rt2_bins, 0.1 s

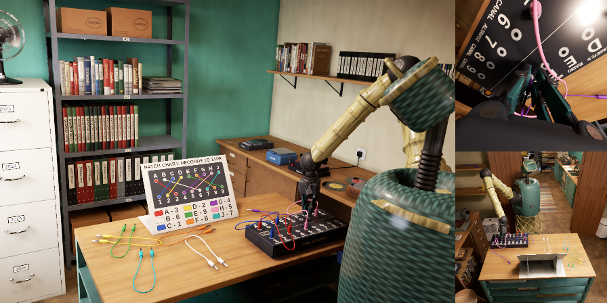R 583 -469 924, 4 -18 -98, 97 23 -1, 13. Camera -149 907 1575, 64 -72 -26, -74 -67 5

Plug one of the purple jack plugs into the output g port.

0 128 128 126 131 128 128 255
